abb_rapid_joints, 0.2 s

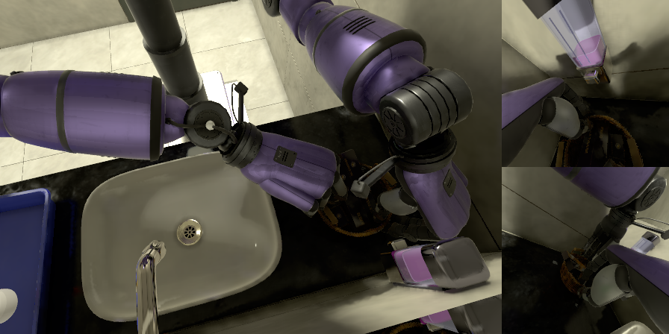R joints 58 0 -103 72 4 -25 68, 669 315 77, 20 29 -94, 51 78 35, 1, tips 25 69 217, 41 93 219, 10 98 219, -18 74 98, -39 73 89. L joints 17 0 6 91 -16 -80 33, 783 447 81, -5 -12 -99, -77 -63 11, 0, tips 25 -70 217, 37 -93 220, 7 -95 219, -22 -88 212, -48 -92 191. Torso joints 721. Camera 817 128 714, -36 6 -93, 24 97 -3
T_ROB_R: MoveAbsJ [58.3,0.2,-103.4,72.4,4.1,-25.3,67.7], vmax, fine, tool0;
T_ROB_R: g_MoveTo 0.6;
T_ROB_R: Set_thumb [25.2,68.9,216.8];
T_ROB_R: Set_index [41.3,93.3,218.7];
T_ROB_R: Set_middle [10.4,98.1,218.5];
T_ROB_R: Set_ring [-17.6,74.1,98.2];
T_ROB_R: Set_little [-38.7,72.9,89.1];
T_ROB_L: MoveAbsJ [17.2,-0.1,6.2,91.3,-15.9,-80.1,33.5], vmax, fine, tool0;
T_ROB_L: g_MoveTo 0.0;
T_ROB_L: Set_thumb [25.1,-70.0,217.1];
T_ROB_L: Set_index [37.2,-93.0,220.1];
T_ROB_L: Set_middle [6.6,-94.9,219.2];
T_ROB_L: Set_ring [-21.6,-88.1,212.3];
T_ROB_L: Set_little [-48.3,-91.9,191.3];
Set_torso [721.5];

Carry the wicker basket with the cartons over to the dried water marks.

T_ROB_R: MoveAbsJ [58.5,-0.7,-103.6,67.9,4.8,-20.7,66.9], vmax, fine, tool0;
T_ROB_R: g_MoveTo 0.0;
T_ROB_R: Set_thumb [28.9,86.7,210.9];
T_ROB_R: Set_index [39.2,84.1,215.8];
T_ROB_R: Set_middle [9.9,91.0,215.3];
T_ROB_R: Set_ring [-18.1,74.9,97.7];
T_ROB_R: Set_little [-38.0,73.0,89.2];
T_ROB_L: MoveAbsJ [18.4,-0.6,6.1,88.0,-18.2,-77.7,36.2], vmax, fine, tool0;
T_ROB_L: Set_thumb [30.1,-87.1,211.1];
T_ROB_L: Set_index [35.2,-78.1,214.1];
T_ROB_L: Set_middle [7.6,-88.9,216.2];
T_ROB_L: Set_ring [-22.0,-86.9,211.5];
T_ROB_L: Set_little [-48.2,-91.9,191.3];
